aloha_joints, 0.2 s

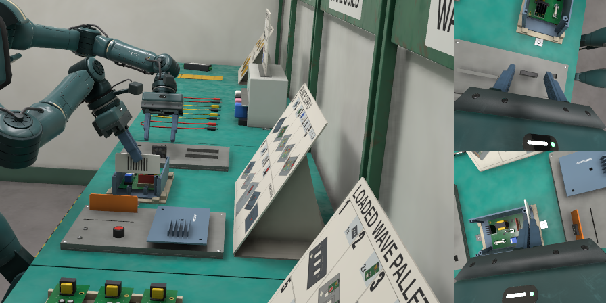R joints 62 30 -69 119 -141 99 74, 471 -86 104, 53 0 -85, 0 -100 0, 2. L joints 76 58 -86 90 -66 65 -66, 487 217 72, 0 -57 -82, -100 0 0, 60. Torso joints 333. Base. Camera 674 -1444 508, 0 96 -27, 100 2 5
[1.321, 1.007, -1.494, 1.577, -1.149, 1.141, -1.156, 0.55, 1.084, 0.532, -1.212, 2.072, -2.462, 1.726, 1.300, 0.02, 0.333, 0.000, 0.000, 0.000]

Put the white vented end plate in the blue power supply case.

[1.321, 1.007, -1.494, 1.577, -1.149, 1.141, -1.156, 0.55, 1.071, 0.538, -1.221, 2.075, -2.476, 1.715, 1.303, 0.00, 0.333, 0.000, 0.000, 0.000]
